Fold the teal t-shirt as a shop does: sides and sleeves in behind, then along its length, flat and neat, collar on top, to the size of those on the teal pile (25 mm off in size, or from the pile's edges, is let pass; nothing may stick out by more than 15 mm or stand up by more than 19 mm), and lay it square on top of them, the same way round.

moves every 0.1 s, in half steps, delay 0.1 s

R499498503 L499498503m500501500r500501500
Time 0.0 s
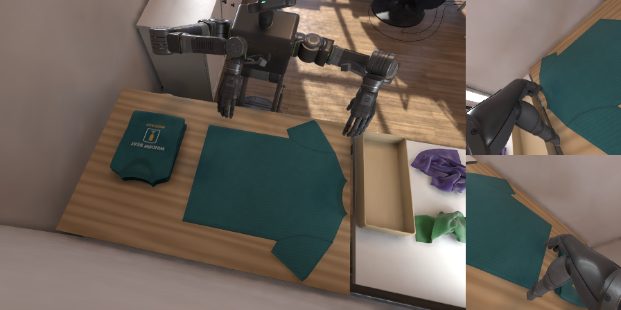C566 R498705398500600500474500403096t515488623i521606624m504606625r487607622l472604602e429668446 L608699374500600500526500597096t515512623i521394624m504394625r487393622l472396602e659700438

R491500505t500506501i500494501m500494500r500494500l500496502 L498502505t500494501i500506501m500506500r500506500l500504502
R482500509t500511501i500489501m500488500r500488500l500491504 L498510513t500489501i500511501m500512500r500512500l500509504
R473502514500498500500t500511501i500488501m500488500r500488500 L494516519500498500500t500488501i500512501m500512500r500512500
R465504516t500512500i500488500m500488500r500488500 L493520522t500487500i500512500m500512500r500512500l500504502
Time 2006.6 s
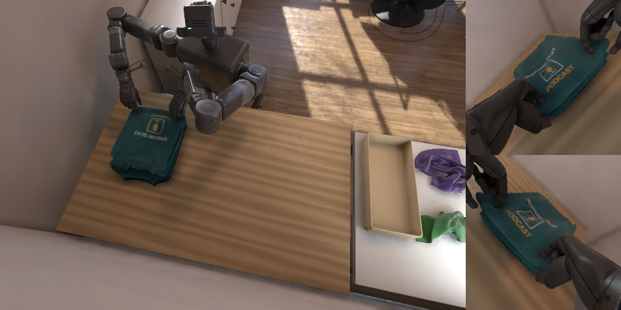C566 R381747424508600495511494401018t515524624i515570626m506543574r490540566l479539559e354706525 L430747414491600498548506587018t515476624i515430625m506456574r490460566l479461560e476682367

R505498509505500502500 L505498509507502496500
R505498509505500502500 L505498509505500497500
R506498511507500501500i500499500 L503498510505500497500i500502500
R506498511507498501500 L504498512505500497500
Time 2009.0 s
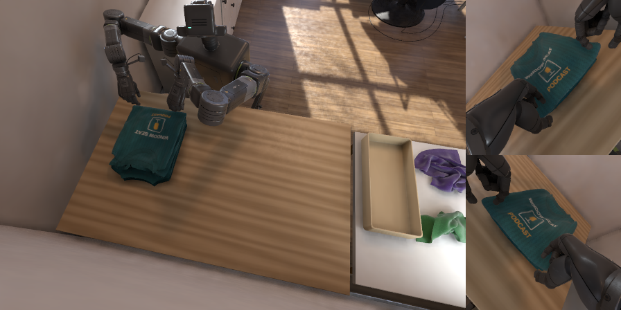C566 R382738428504599509512509401018t515524624i515570625m506544574r490540566l479539559e350704519 L431738418500599510549491587018t515476624i515431626m506456575r490460566l479461560e482670368

R496466480501500502500 L501468477
R494464476502500504500 L501464472501502497500
R492464472502502504500 L500464470
R490462469504502503500 L501464468501502497500
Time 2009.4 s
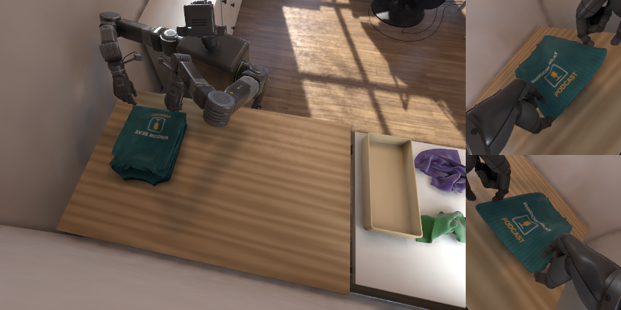C566 R380731424503599510512510401018t515524624i515570625m506544574r490540566l479539559e348702512 L431731413502599511549490586018t515476624i515431626m506456575r490460566l479461560e488669366

R491462466e488478456 L499464464
R492464464502500504500 L498464462501502497500
R491468462 L497466461
R490470460501502502500 L498470458501500497500
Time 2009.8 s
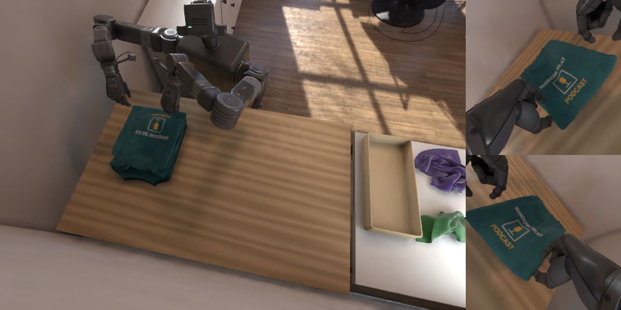C566 R377723415501599512511512401018t515524624i515570625m506544574r490540566l479539559e345697499 L430723404504599512550488586018t515476624i515431626m506456575r490460566l479461560e496668363

R489470458501502502500 L497472456
R489472458 L497474456499502498500
R489474458501502502500 L497476456
R492478459e499482460 L496478459
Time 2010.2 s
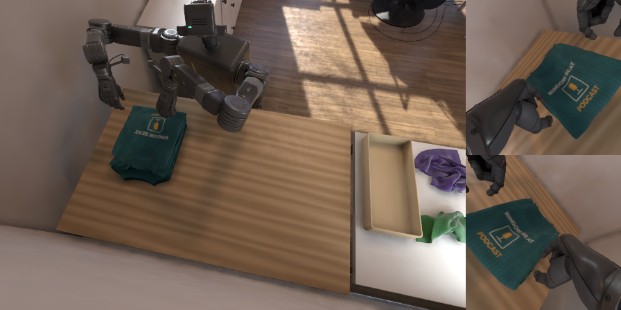C566 R375718407500599513510513401018t515524624i515570625m506544574r490540566l479539559e344695492 L429718396506599512551487585018t515476624i515431626m506456575r490460566l479461560e500668361

R492480459e502480465 L496480459500500500500
R492484464499500503500e503486467 L497484461
R492484468 L497486465500500500500
R494490472 L498490471
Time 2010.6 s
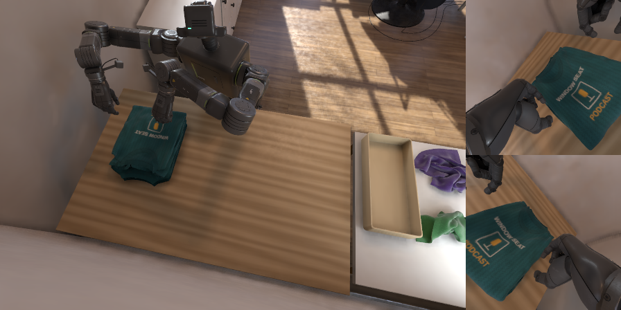C566 R372714398500599514509514401018t515524624i515570625m506544574r490540566l479539559e344691483 L427714387507599512551487585018t515476624i515431626m506456575r490460566l479461560e504669359

R496492475501502502500 L499492476
L500496487500500500500
R503496496500500500500
hold
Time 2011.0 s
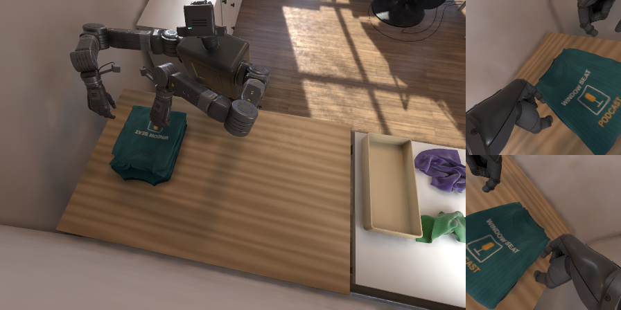C566 R371713393499599514508515401018t515524624i515570625m506544574r490540566l479539559e345690478 L427713381507599512551486585018t515476624i515431626m506456575r490460566l479461560e505670358

hold
hold
R502500492498496501500 L500500491498504501500t500499500i500501500
R501502481497492499500t500502500i500499500 L499502480498510501500
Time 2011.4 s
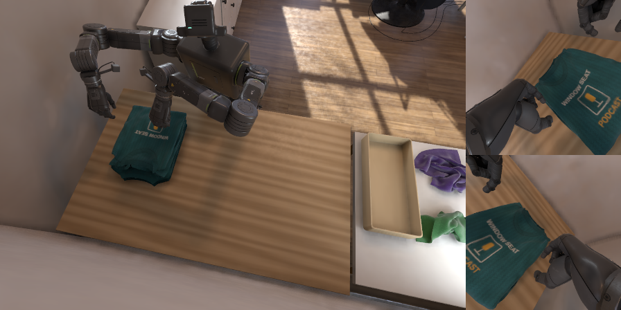C566 R371712393499599514508514401018t515524624i515570625m506544574r490540566l479539559e345690478 L427713382507599512551486585018t515476624i515431626m506456575r490460566l479461560e505670358

R501504472497488499500t501508499i501493499m500500498r500500499l500500499 L495504473499512503500
R502504470497486499500t500501500i499500500m501500500r500500501l501500500 L494506472497512504500
R502504470497486499500t500507499i500494499m500500499r500500499l500500499 L493506470497514504500
R502506470496486500500t499497501i499502501m500500501r500500501l500500501 L495506469497514504500
